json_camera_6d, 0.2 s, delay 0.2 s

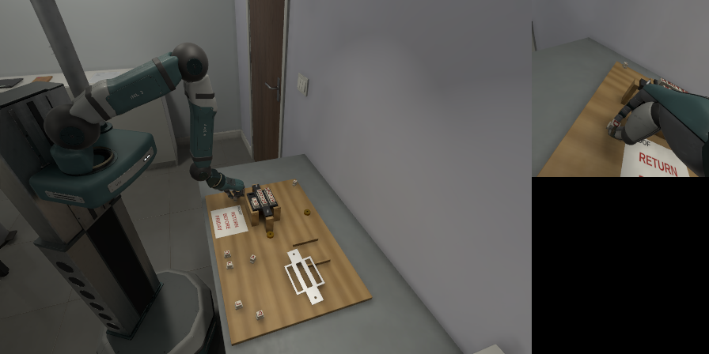R -130 82 1093, -4 61 79, 99 -9 13, 3, tips 15 33 124, 16 59 125, 6 44 73. Base. Camera 773, 1 -79 -61
{"arm": {"position": [-0.130, 0.082, 1.093], "rotation": [-0.152, -0.784, 0.602, 0.987, -0.094, 0.127], "gripper": 0.003, "thumb": [0.015, 0.033, 0.124], "index": [0.016, 0.059, 0.125], "middle": [0.006, 0.044, 0.073]}, "base": [0.000, 0.000, 0.000]}

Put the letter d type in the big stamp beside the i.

{"arm": {"position": [-0.149, 0.085, 1.090], "rotation": [-0.108, -0.816, 0.568, 0.994, -0.069, 0.089], "gripper": 0.001, "thumb": [0.015, 0.035, 0.124], "index": [0.016, 0.058, 0.125], "middle": [0.006, 0.044, 0.072]}, "base": [0.000, 0.000, 0.000]}
